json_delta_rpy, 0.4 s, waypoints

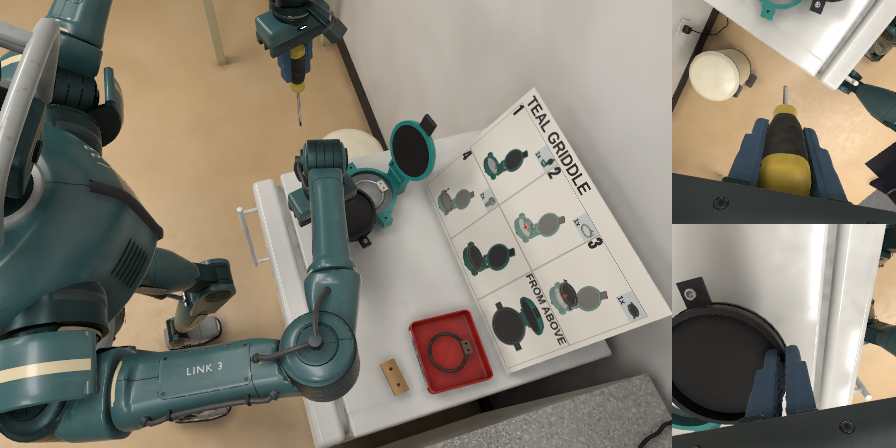R 426 27 932, -1 -2 -100, -96 -29 1, 5. L 425 243 1112, 0 -1 -100, -91 -40 0, 29. Base. Camera 328 -354 1743, 14 41 -90, 97 -23 4

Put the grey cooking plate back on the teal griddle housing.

{"right": {"position": {"x": 57.0, "y": 49.6, "z": -7.3}, "rotation": {"roll": 0.1, "pitch": -1.0, "yaw": -0.5}, "grip": 0.00}, "left": {"position": {"x": -0.1, "y": 0.1, "z": 0.3}, "rotation": {"roll": -0.1, "pitch": 0.0, "yaw": 0.0}, "grip": 0.00}, "base": {"forward": -0.1, "left": -0.2, "turn_left": 0.0}}
